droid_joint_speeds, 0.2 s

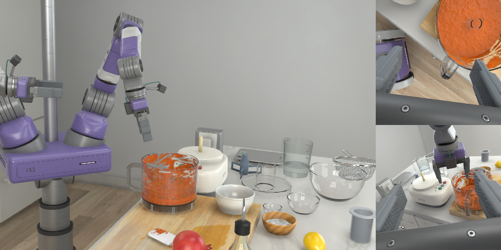R joints 8 -7 -3 139 75 71 48, 326 -57 400, 27 96 -7, 96 -27 -4, 94. L joints -16 16 -3 107 -36 65 -77, 430 199 259, 8 23 -97, 96 -29 1, 94. Torso joints 322. Camera 1905 -461 696, -85 47 -24, 48 88 4

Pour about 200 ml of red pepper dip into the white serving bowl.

[0.00, 0.00, 0.00, 0.00, 0.00, 0.00, -0.01, 0.00, -0.33, 0.19, 0.05, -0.08, -0.39, -0.09, -0.46, 0.00, 0.002]
